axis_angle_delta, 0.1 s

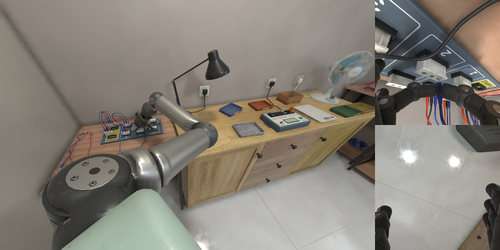R 323 -411 -6, 0 0 -100, 0 100 0, 126, tips 0 -75 145, 23 74 147, 0 74 147, -23 74 147. L 322 723 43, -18 60 -78, -97 -25 3, 1, tips 0 13 130, 23 -78 145, 0 -6 130, -23 -78 145. Base. Head 45 38. Camera 114 60 552, 55 56 -62, 71 -71 0

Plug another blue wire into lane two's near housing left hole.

right position: 0.0 0.0 0.0; rotation: -0.80 -0.55 -0.26 0.1
left position: 0.0 0.0 0.0; gripper: 0.3; thumb: 0.0 0.1 0.0; index: 0.0 0.0 0.0; middle: 0.0 -0.1 0.0; ring: 0.0 0.1 0.0
base: 0.0 0.0 0.0
